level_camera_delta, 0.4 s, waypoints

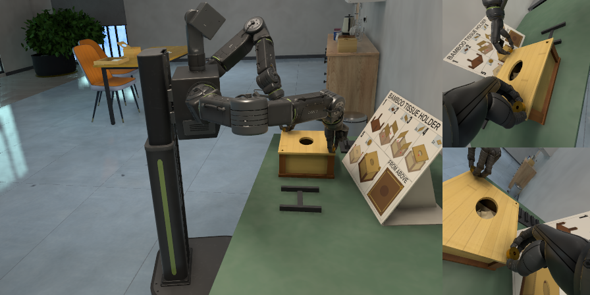R 338 481 1152, 0 100 -2, 52 2 85, 17, tips 13 26 104, 20 56 105, 5 55 105, -9 36 47, -18 35 42. L 218 479 1377, -1 100 2, -69 -2 72, 16, tips 14 -25 104, 20 -53 106, 5 -55 105, -9 -35 47, -18 -35 43. Base. Camera 592, -2 37 93, 100 6 0

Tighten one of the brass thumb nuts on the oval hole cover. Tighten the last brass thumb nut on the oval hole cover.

R499499502502573499486t501514495i499493498m500490496r500499501l500500500 L502499500499574499486t498486495i498510497m499508496r501501500l500501501 B500500500
